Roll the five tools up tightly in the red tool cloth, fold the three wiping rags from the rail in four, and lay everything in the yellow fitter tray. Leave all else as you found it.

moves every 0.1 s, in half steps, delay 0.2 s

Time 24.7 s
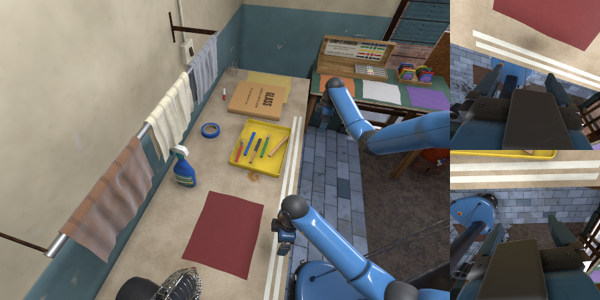C548 R620712477500600500513500599094e635663399 L548716332500600500513500599094e602667274

hold
B503497498
B510489493
L499500503 B517480487
B520477486
B516482489
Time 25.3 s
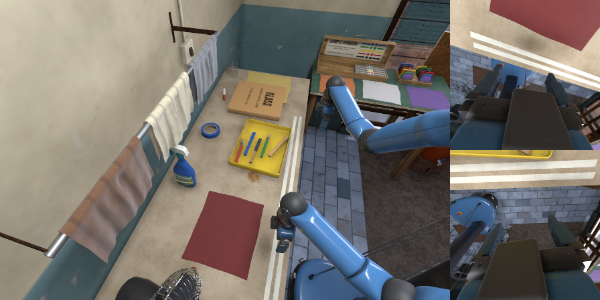C548 R622711482500600501515499599094e634663405 L546715337500600501515499599094e599667280

R498504505 B508491494
hold
B500500499
B500500499
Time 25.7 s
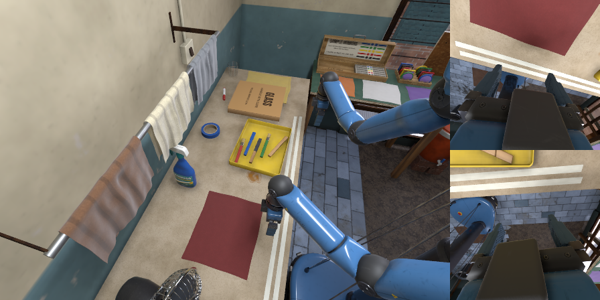C548 R620714492500600499517501598094e633663411 L541717349500600499517501598094e594667287

B501499499
B503497498
B505495497
B505494497
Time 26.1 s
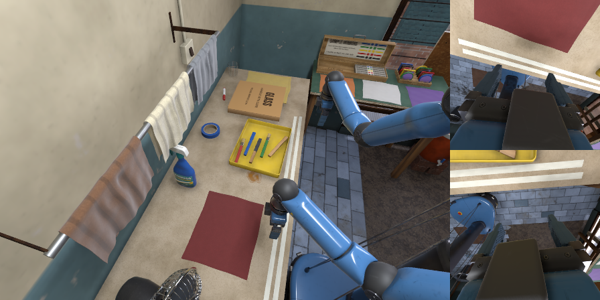C548 R622711489500600500518500598094e633663411 L543716347500600501518500598094e594667288

B504495497
B504495497
B505495497
B505494496
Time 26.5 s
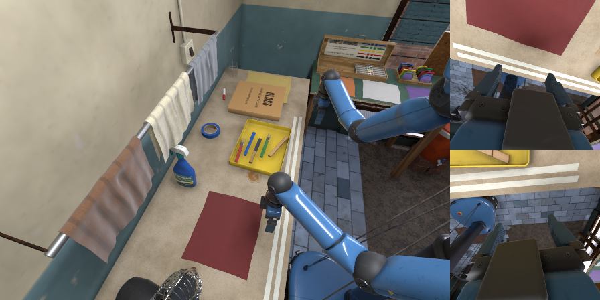C548 R622712493500600500519500598094e632663414 L541716352500600500519500598094e592667291

B506494496
B507493496
B507492495
B506492495
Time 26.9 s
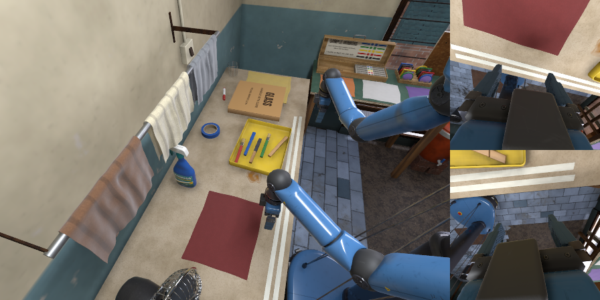C548 R622712497500600500520500598094e631663418 L540716356500600500520500598094e590667295

B507492495
B507492495
B507492495
B507493495
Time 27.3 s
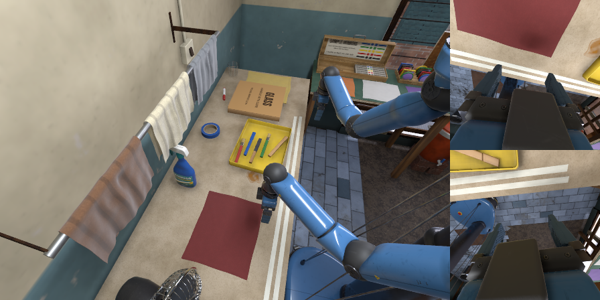C548 R623712501500600500522500598094e631663422 L538716362500600500522500598094e587667300

B507493495
B507492495
B507492495
B506493495
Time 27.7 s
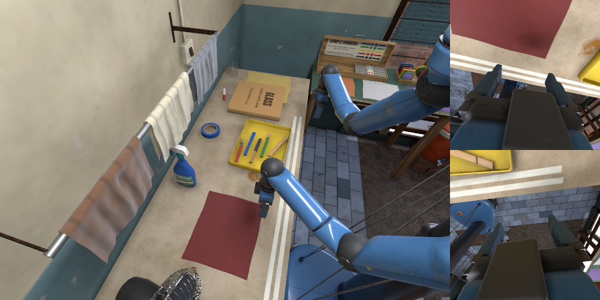C548 R623712505500600500523500597094e630663426 L536716368500600500523500597094e585667305

B506493495
B506493496
B505494496
B505495496
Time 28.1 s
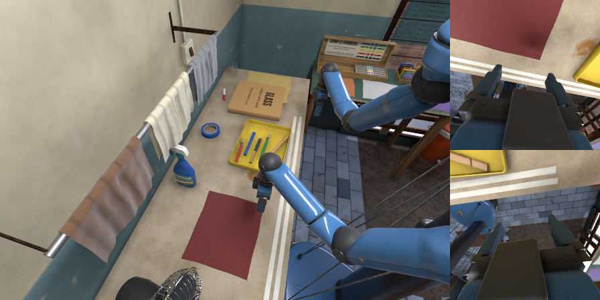C548 R624712509500600500525500597094e630663430 L535716373500600500525500597094e583667309

B505495496
B504495497
B503495498
B503496498
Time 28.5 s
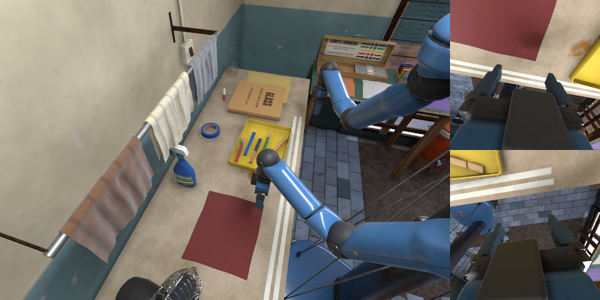C548 R625712512500600500526500597094e630663433 L534716377500600500526500597094e581667313

B503497498
B502498498
B502499499
hold
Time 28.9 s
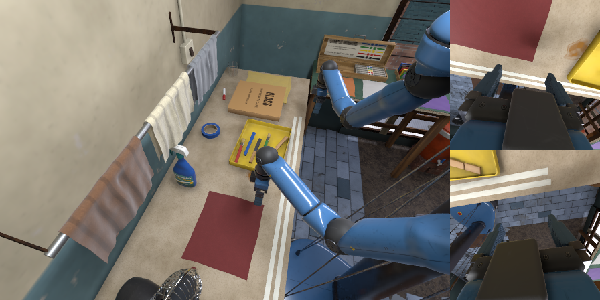C548 R625712514500600500526500597094e630663435 L534716380500600500526500597094e580667315

hold
hold
hold
hold
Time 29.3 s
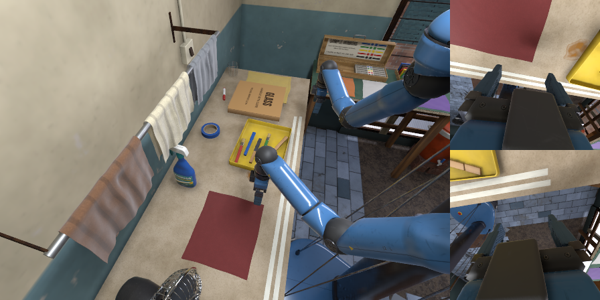C548 R625712514500600500526500596094e629663435 L534716379500600500526500596094e580667315

hold
hold
hold
hold
hold
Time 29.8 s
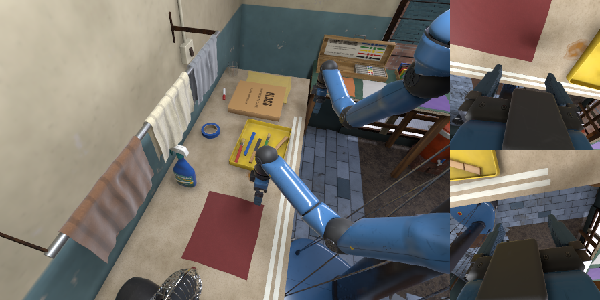C548 R625712514500600500526500596094e629663435 L534716380500600500526500596094e580667315

hold
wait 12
R500498500 L500498500
Re501510502 Le499510503
R500498500e499520503 L500498500e499522503
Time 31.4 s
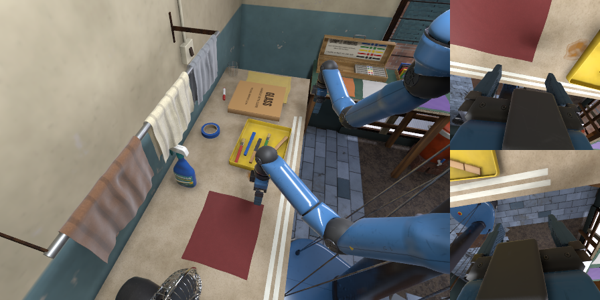C548 R625712514500600500526500596094e629663435 L534716379500600500526500596094e580667315

Re499528504 Le497528503
Re500530506 Le496530506
Re500532506 Le496532506
Re500530506 Le496530506
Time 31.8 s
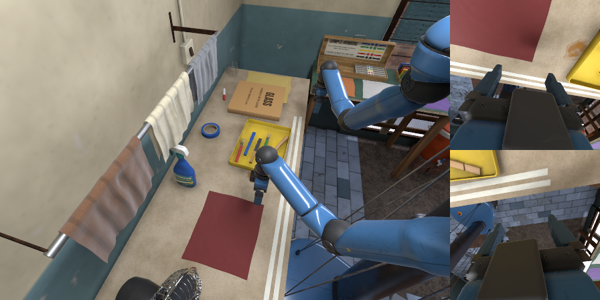C548 R625712514500600500526500596094e629668436 L534716380500600500526500596094e579673316

Re500526506 Le496528506
R500500500e500522506 Le496524506
Re499518504 L500502500e498518505
Le499510503
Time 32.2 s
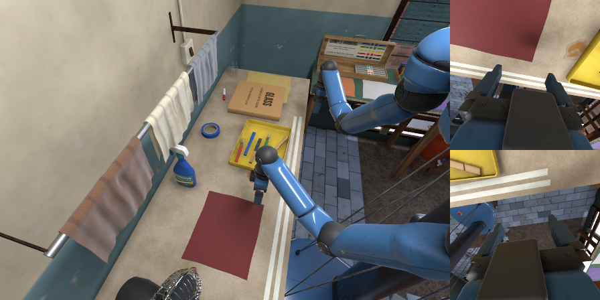C548 R625712514500600500526500596094e629674437 L534716380500600500526500596094e579679317

hold
hold
hold
hold
R502510499e500510500 L502508499e500510500
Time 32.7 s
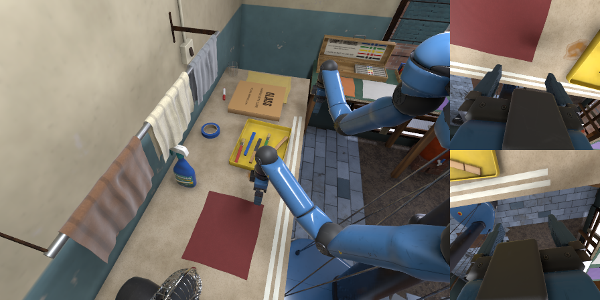C548 R625712514500600500526500596094e629676438 L534716380500600500526500596094e578681317

R502526499e500526500 L500524500e500526500
R500540500e500538500 L500540500e500538500
R498544501e499542498 L500546500e501542497
R500542500e499542498 L500542500e502542499
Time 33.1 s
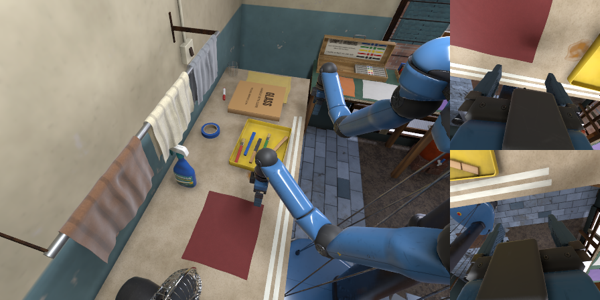C548 R625716514500600500526500596094e629678438 L534720379500600500526500596094e578683317

R499534498e500540500 L500532500e498538501
R499516498e500524500 L499516498e498524501
R500502500
hold
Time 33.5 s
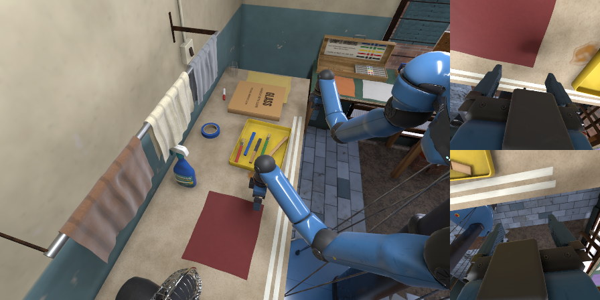C548 R625724514500600500526500596094e629688438 L534728379500600500526500596094e578693317

L502502499
hold
R500502500500500500495 L500500500500500500497
R495502498500498500500 L499500498500502500500
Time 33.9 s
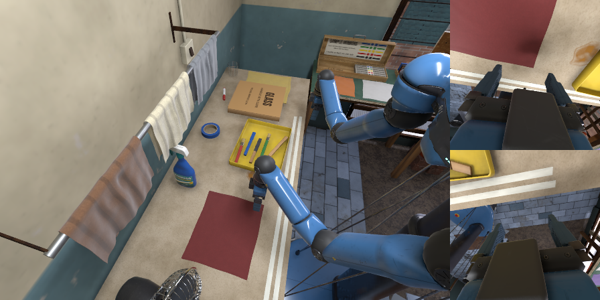C548 R625724514500600500526500596094e629688438 L534728379500600500526500596094e578693317

R488500496500494500490 L499500496500504500494
R477500493501490502500 L499502490500506500500
R463500490503486503486 L497502484498508501496
R449502488503480503500 L495504480499512503500
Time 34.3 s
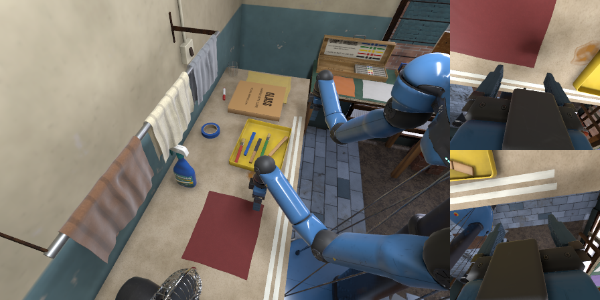C548 R622725514499600500522500598084e628689437 L534729378500600500529500596088e578694317

R442502486501476504495 L495506474499516503497
R433502483501472504500 L493506468499520503500
R428504481503470503495 L493506467499522503497
R425504479504470505500 L492508465499526503500
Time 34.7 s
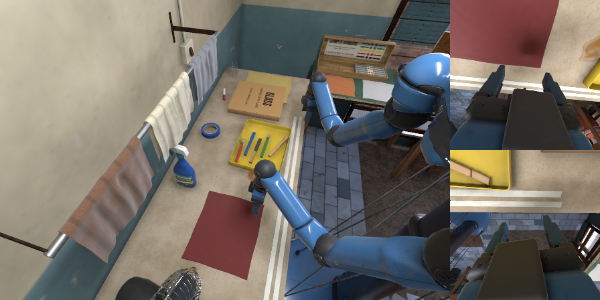C548 R609725510497600502504499600074e624690434 L532730373498600499540502592081e580695313

R423504478504468505495 L491508461499528503497
R423504480503468503500 L491508456499528503500
R427504479501470504496 L491508455497530503497
R433504479501472502500 L490510453497532503500
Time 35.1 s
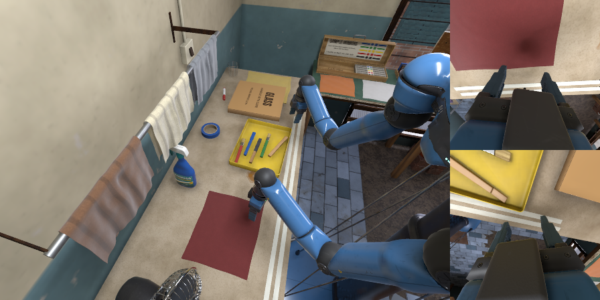C548 R592726506494600503480496598064e618691431 L530731364496600499558503581075e582698307

R438504481501472502497 L489510451497534503497
R443504482501474502500 L489510449498534505500
R449506480502476499497 L490510448498534505496
R449508480502476499500 L490510448497536503500
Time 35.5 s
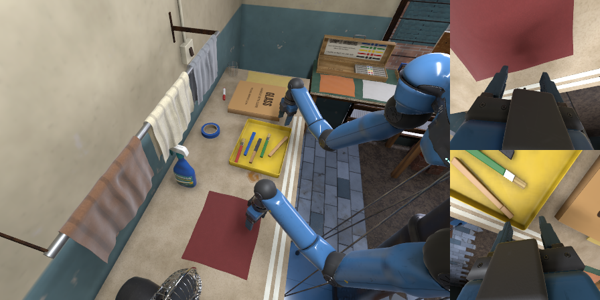C548 R578727502492600502460495591057e613691430 L528734354493600499577506563069e585701300

R448508478500474500497 L488510447497536503497
R445508477499472498500 L488510447498536505500
R445510477501472497497 L489510449498536505497
R445512477501474497500 L489510449497534503500
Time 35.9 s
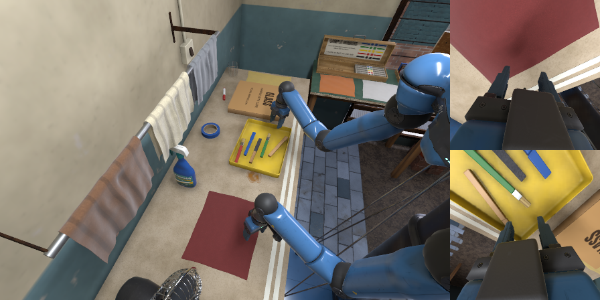C548 R566729497493600501442495581051e608690428 L525736342490599500591510539062e590702293

R447514476501474497497 L489510449497534503497
R447514476501472497500 L491510450498534505500
R447512476499472498497 L490508453498532505497
R449512475499474498500 L491508455497530503500
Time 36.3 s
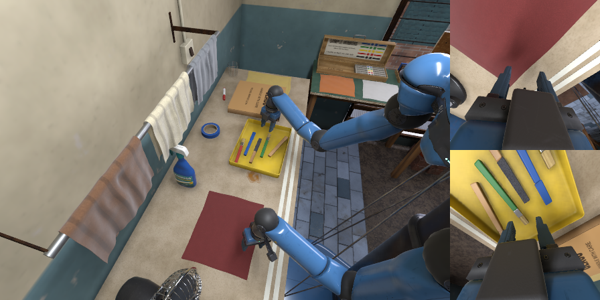C548 R554732491495600501426496567045e602689427 L523738331487599501598513514056e595704288

R454512476501476497497 L490508459499528503496
R457512479501478497500 L491508463499526503500
R459512480501478497497 L494508464497524503497
R462510483501480497500 L495506466499522503500
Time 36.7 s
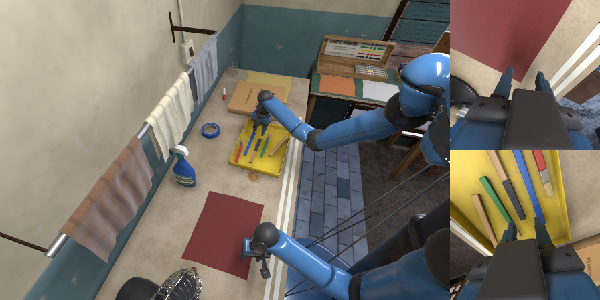C548 R543735486497600500415498552039e597687426 L521740321485599503598515491049e598704285

R467508484499484498497 L494504470499520503497
R472508486499486498500 L494504477499516503500
R477508489499488498500 L496504482499512503497
R485504493500492500500 L497502486498510501500
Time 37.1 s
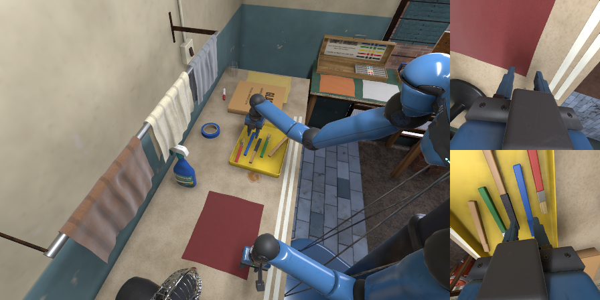C548 R536738483500600500408500540033e592684426 L519741315484599505596517476043e600704283

R490502495500494500500 L499502490498506501500
hold
R499500498500500500497
L500498500
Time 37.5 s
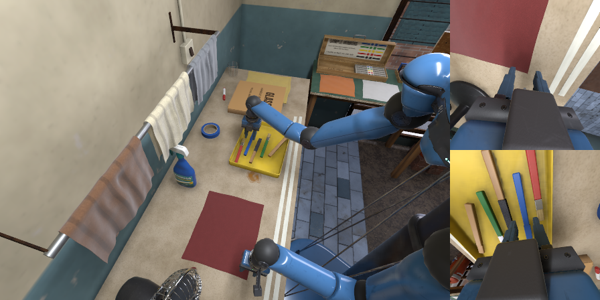C548 R533738482500600500406500535033e590683426 L519742313484599505594517471040e601704283

hold
hold
hold
hold
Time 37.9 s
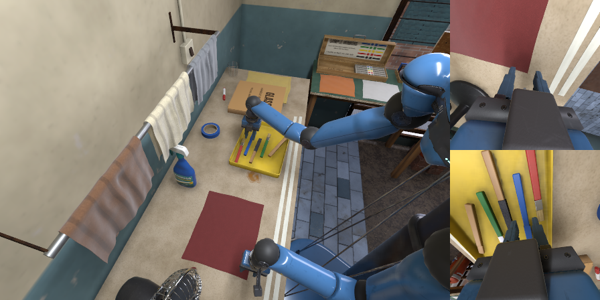C548 R533739481500600500407500536030e590684426 L519742313483599505594517472040e601704283

R500502500
R500508500
R501514502
R501520502
R501524502
R500524500
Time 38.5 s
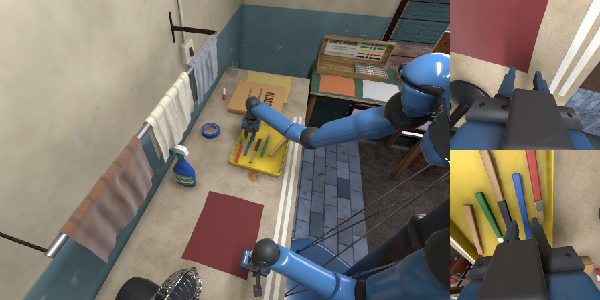C548 R533741482500600500407500536030e590683426 L519742313483599505594517472040e601704283

R500522500
R501522502503500501500
R501516502
R500510500
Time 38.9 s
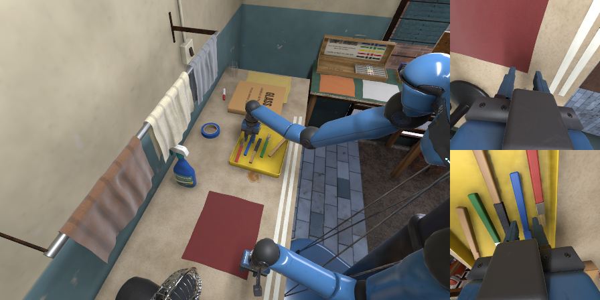C548 R533746482500600500407500536030e590683426 L519742313483599505594517472040e601704283

R500504500
hold
hold
hold
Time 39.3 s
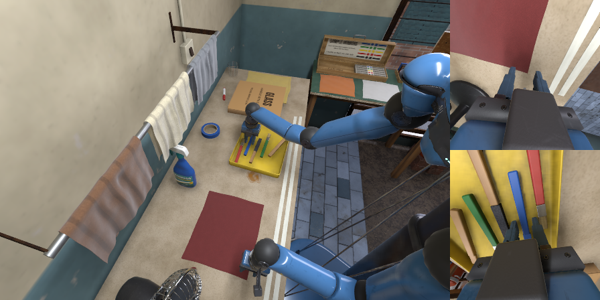C548 R533748482500600501407500536030e591684426 L519742313483599505594517472040e601704283

R500502500
R500504500
R500504500
R502504499
R502506499
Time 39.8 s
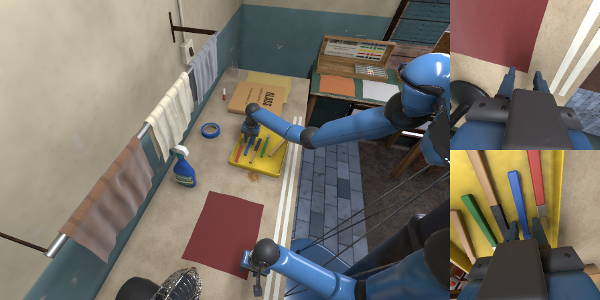C548 R533749482500600501407500536030e590683426 L519742313483599505594517472040e601704283

R500506500
R500506500
R500506500
R500506500
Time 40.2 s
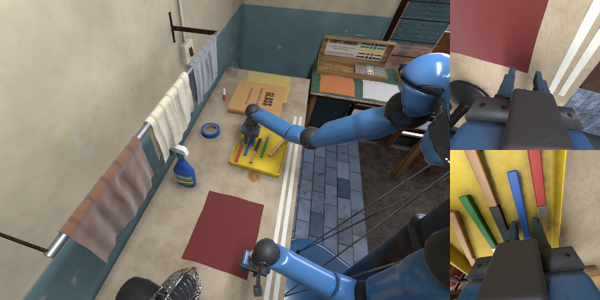C548 R533751482500600501407500536030e590683426 L519742313483599505594517472040e601704283

R500506500
R502506499
R502506499
hold
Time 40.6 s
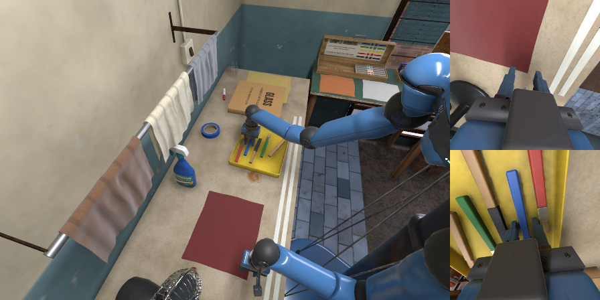C548 R533752482500600501407500536030e590683426 L519742313483599505594517472040e601704283

hold
R502500499
R502496499500500500470
R500494500
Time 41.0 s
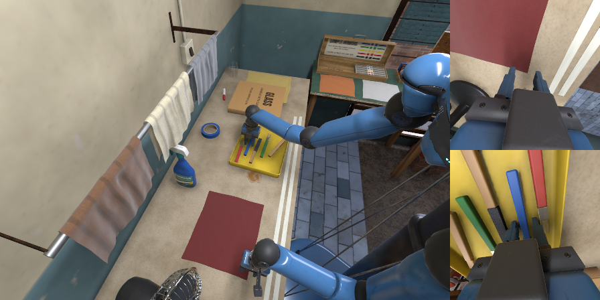C548 R533752482500600501407500536030e590683426 L519742312483599505594517472040e601704283

hold
hold
hold
hold
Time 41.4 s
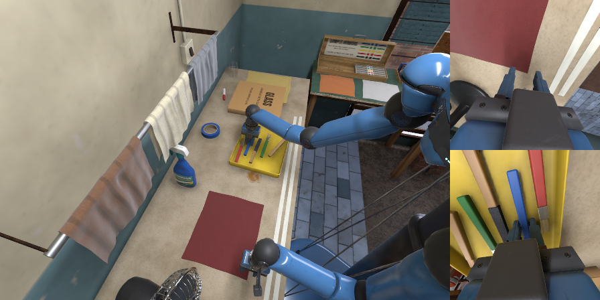C548 R533751482500600501407500536015e590683426 L519742313483599505594517472040e601704283

hold
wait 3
R501492497
R501484496
R501474496
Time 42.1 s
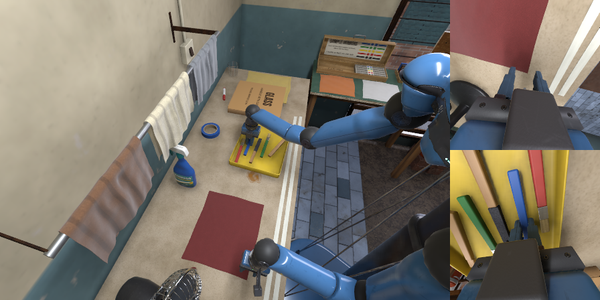C548 R533751482500600501407500536015e591684426 L519742313483599505594517472040e601704283

R500466494497498499500
R499462490
R499462490
R500472487
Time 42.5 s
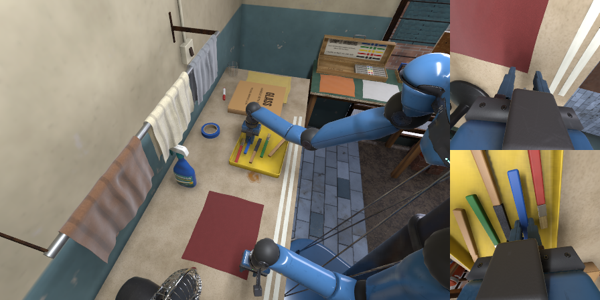C548 R533745481500600500406500535015e591684425 L519742313483599505594517472040e601704283

R499480485
R500490481
R498496475
R495498466
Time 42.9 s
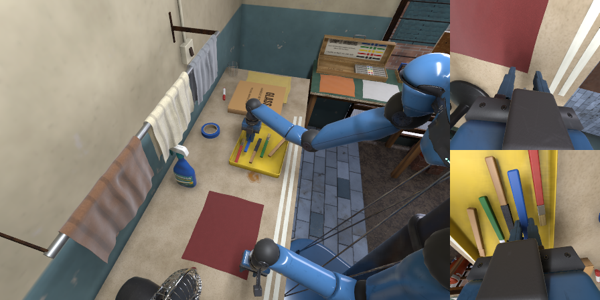C548 R533739478500600500406500535015e592686423 L519742313483599505594517472040e601704283

R491498456500498500500
R490500446
R488498436
R488498430
